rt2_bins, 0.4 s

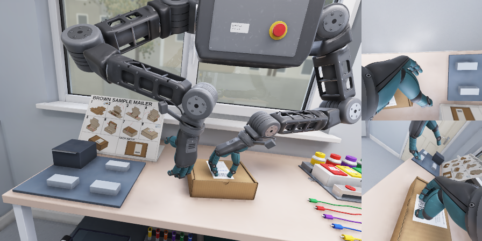R -85 15 905, 0 1 -100, 3 100 1, 31, tips 15 23 124, 21 70 125, 4 69 125, -12 70 121. L -160 203 984, 68 47 -56, 47 31 83, 80, tips 15 1 124, 21 -94 125, 4 -94 126, -12 -95 122. Base. Camera -611 145 1230, 96 7 -27, 10 -99 9

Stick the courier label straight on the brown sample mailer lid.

0 130 126 147 128 128 128 65 127 105 127 128 147 128 128 148 128 128 146 129 128 128 128 128 128 128 42 128 128 128 128 128 128 128 128 128 128 128 128 128 128 128
